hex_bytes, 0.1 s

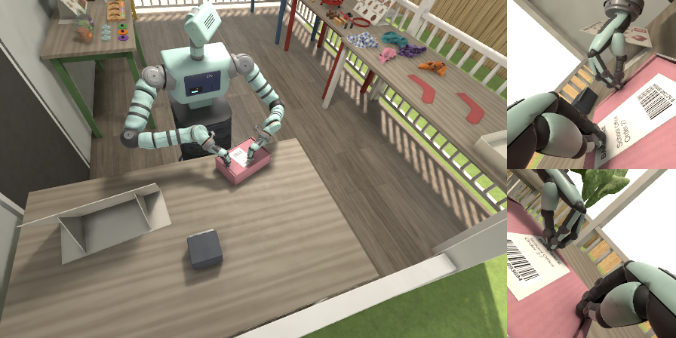R -57 953 756, 35 90 -25, 75 -43 -51, 0, tips 12 44 102, 19 41 103, 5 45 105. L 53 951 794, -24 90 -35, 51 43 75, 0, tips 11 -42 103, 18 -45 106, 4 -45 106. Base. Camera 1839, 6 79 61, 100 -7 0

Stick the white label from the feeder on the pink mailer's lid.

8028028067F98047FCFFF8008008008008008008008008008427B17D8800800800FEB8057E17F17FF8137F6800800800800800800
